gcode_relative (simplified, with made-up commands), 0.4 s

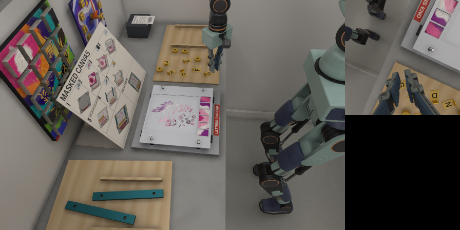R 435 -112 103, -1 0 -100, 78 63 -1, 14. Base. Camera 476 692 799, 12 -61 -78, -99 -11 -6

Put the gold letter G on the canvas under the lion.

M100 (base) 33.6 -41.6 0.0
